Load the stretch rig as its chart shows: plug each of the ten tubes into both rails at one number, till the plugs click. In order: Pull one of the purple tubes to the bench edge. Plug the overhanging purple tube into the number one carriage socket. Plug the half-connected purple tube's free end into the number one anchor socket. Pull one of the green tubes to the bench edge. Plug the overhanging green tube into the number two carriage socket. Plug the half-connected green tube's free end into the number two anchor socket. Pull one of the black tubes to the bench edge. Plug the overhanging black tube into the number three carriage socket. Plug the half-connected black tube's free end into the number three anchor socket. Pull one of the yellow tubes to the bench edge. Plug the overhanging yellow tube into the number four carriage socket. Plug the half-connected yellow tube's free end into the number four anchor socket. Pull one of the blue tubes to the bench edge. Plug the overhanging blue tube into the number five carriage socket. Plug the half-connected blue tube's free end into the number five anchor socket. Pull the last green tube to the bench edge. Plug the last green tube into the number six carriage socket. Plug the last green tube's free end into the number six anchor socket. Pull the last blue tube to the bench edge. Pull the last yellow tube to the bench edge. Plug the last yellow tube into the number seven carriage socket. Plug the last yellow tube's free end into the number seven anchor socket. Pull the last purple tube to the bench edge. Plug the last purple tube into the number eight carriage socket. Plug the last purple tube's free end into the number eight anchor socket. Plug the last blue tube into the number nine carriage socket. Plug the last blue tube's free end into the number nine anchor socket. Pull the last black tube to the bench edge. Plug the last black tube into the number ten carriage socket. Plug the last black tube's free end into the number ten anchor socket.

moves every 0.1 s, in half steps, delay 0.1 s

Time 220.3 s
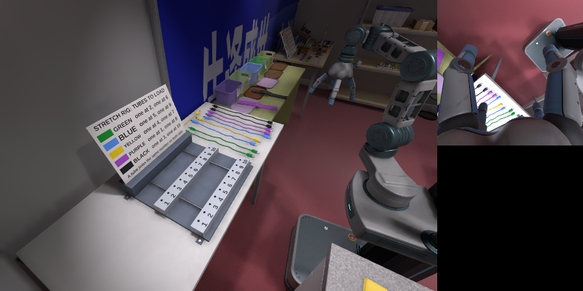C541 R645615481500600500460500408160t500407658i593500658m500593658r407500658e674559419

hold
R500494500
R500480500e498482498
R500462500e500464500
R500450500e500452500
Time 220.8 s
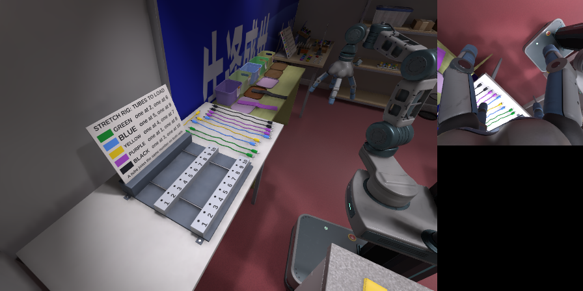C541 R645613481500600500460500408160t500407658i593500658m500593658r407500658e674558418

R500452500e500454500
R500462500e504460504
R500478500e504476504
hold
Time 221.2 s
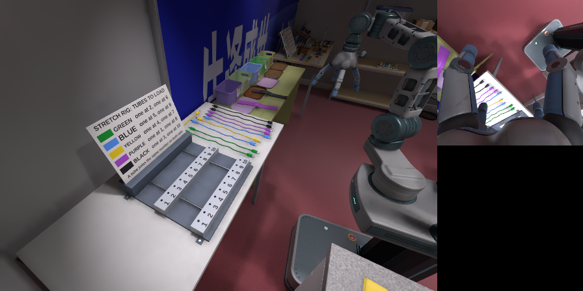C541 R645604481500600500460500408160t500407658i593500658m500593658r407500658e674548419

hold
hold
hold
B502500500
R500500500 B512500497
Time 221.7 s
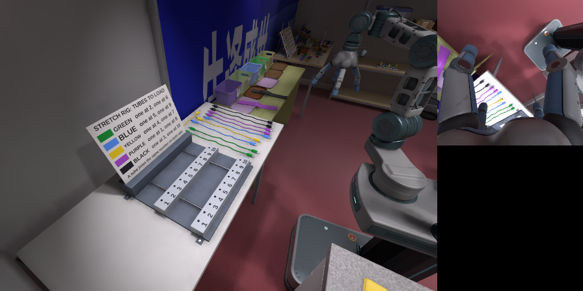C541 R645604481500600500460500408160t500407658i593500658m500593658r407500658e674547419

B527500494
B539500491
B542500491
B535500492
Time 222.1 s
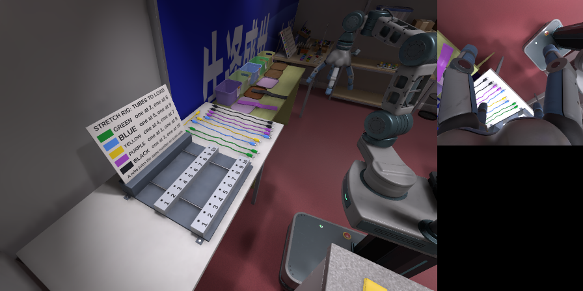C541 R637604485500600500459500409160t500407658i593500658m500593658r407500658e666547423

B520500495
hold
hold
hold
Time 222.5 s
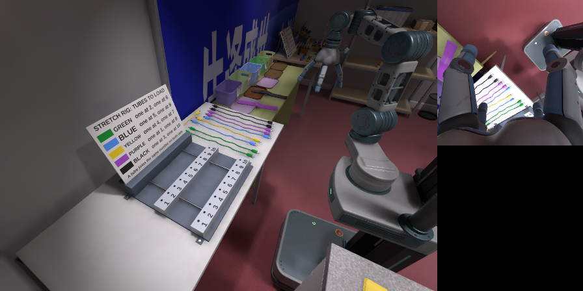C541 R630604490500600500457500410160t500407658i593500658m500593658r407500658e658547427

hold
hold
hold
hold
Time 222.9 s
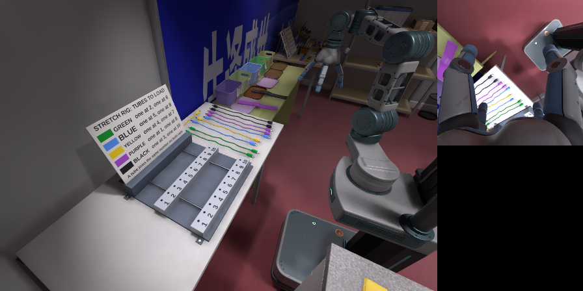C541 R630604490500600500457500409160t500407658i593500658m500593658r407500658e658547427

R498500500
R490504492e524504518
R478510480500498500500e541510529
R465518465e537518533
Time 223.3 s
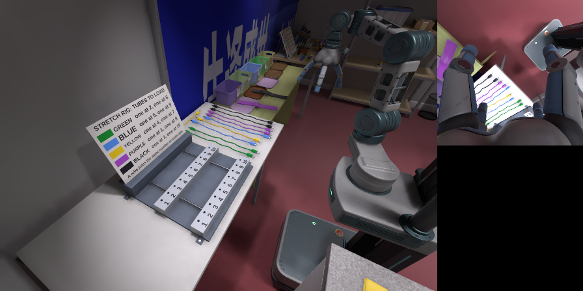C541 R628604488501600500458501409160t500407658i593500658m500593658r407500658e662548430

R451528453500498502500e520524528
R437534441498496502500
R429538431498496502500
R421540425498494502500
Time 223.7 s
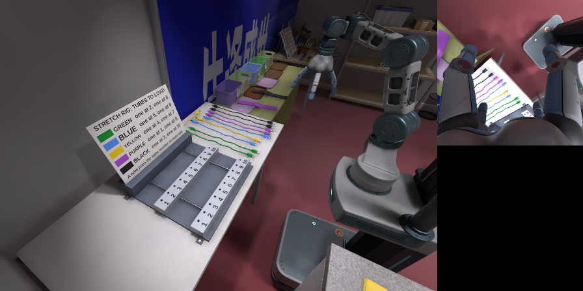C541 R618609479501600501460501409160t500407658i593500658m500593658r407500658e664552434

R419540423
R419540425498496502500
R419540425498494500500
R421538425498494502500
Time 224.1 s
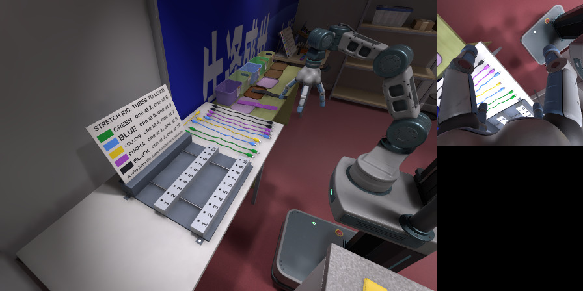C541 R601617464500600501462501407160t500407658i593500658m500593658r407500658e657560433

R421534427498496504500
R421530427496496508500
R419526425494496512500
R419524425492498518500
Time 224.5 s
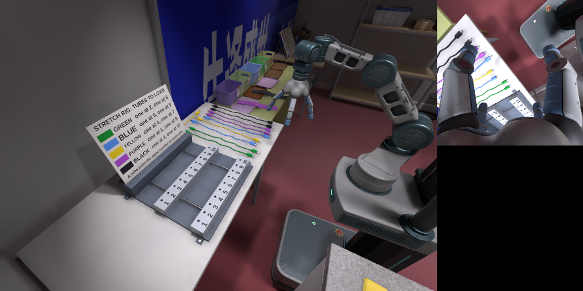C541 R584624448497600499466498406160t500407658i593500658m500593658r407500658e647567430

R421518425490500522500
R423514427488500526500e483532470
R425512431486500526500
R437510441488500524500
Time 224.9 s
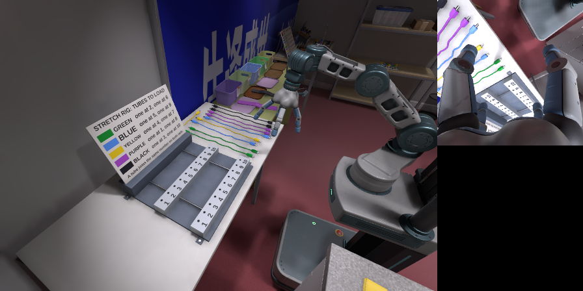C541 R567628433482598492467486407160t500407658i593500658m500593658r407500658e641574425

R455506461492500518500
R476502478496500510500
R492500492
hold
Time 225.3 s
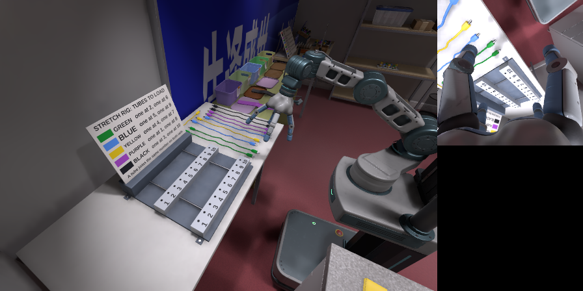C541 R559629425473595487469479407160t500407658i593500658m500593658r407500658e639579421

hold
hold
Ri502500499r498500499
Ri510500495r490500495
Ri519500490r481500490
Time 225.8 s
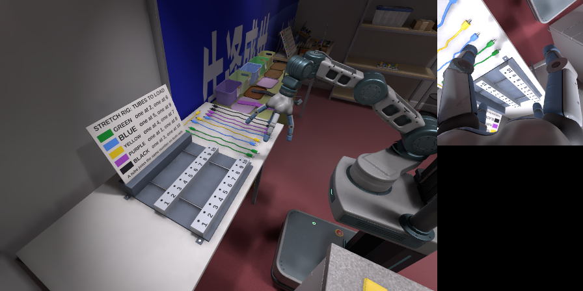C541 R559629425472595487469479407160t500407658i596500656m500593658r404500656e639579420

Ri518500490r482500490
Ri519500487r481500487
Ri515500489r485500488
hold
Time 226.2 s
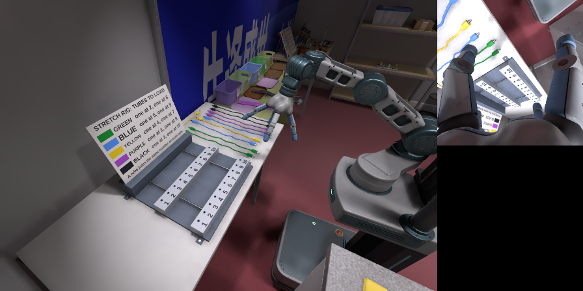C541 R559629425472595487469479407160t500407658i618500643m500593658r382500643e639579420

Ri506500495
Ri502500498
R500502504t500512500m500488500
R502506510
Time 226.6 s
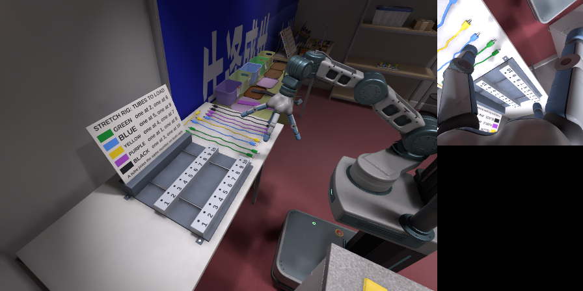C541 R559629425472595487469479407160t500407658i624500638m500593658r376500638e639579420

R504512520502502498500t500511499m500489499
R509520532t500510499m500490499
R511526540504504498500t500512500m500489500
R513530546504504496500t500513500m500488500
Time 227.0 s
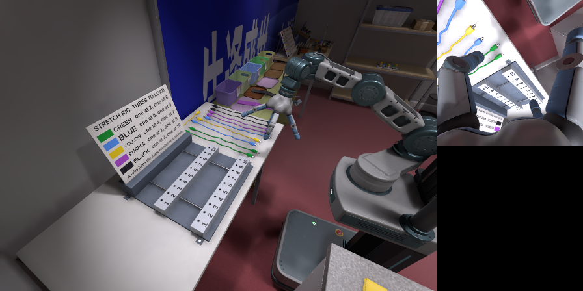C541 R560633431473596489467480408131t500426657i624500638m500576657r376500638e639583422

R515530546504504496500t500513500m500488500e500530518
R513530548504506496500t500512500m500488500e496536524
R513530548504506496500t500512500m500488500e496534524
R513530548504504496500t500512500m500488500e500528520
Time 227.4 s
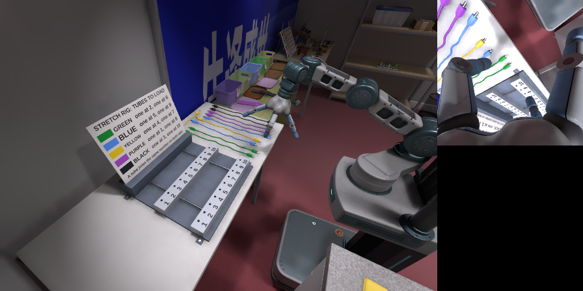C541 R563639441476597493464484408101t500442657i624500638m500561658r376500638e639589427

R513530548504504496500t500512500m500488500
R513530548506504496500t500512492m500488500
R513530546506504496500t500512482m500488492
R513530548506506496500t500513473m500488483
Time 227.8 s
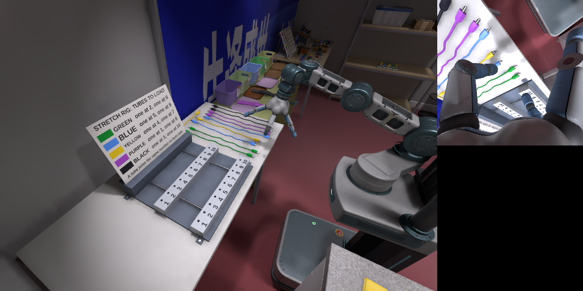C541 R566645450478598496461487409074t500456653i624500638m500549657r376500638e639593430

R513530548504506498500t500511478m500486471
R513530548504504498500t500511488m500488477
R513530548506504496500t500510496m500489485
R513528548506504496500t500505499m500490494
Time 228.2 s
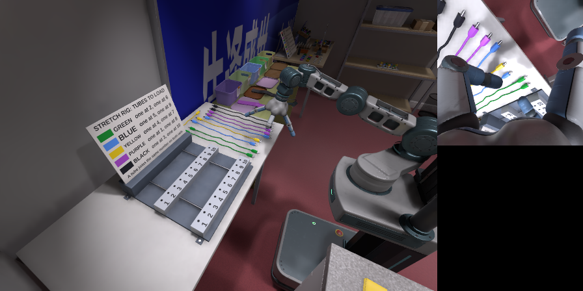C541 R569651460481598499458491410042t500472628i624500638m500532631r376500638e640600434

R513530546504506498500t500503499m500499497
R513530548504506498500t500506497i496500503m500495495r501500502
R513530548506506496500t500501499i500500501m500498499r500500501
R513530546506504496500t500503497i496500503m500492496r503500503e500540514
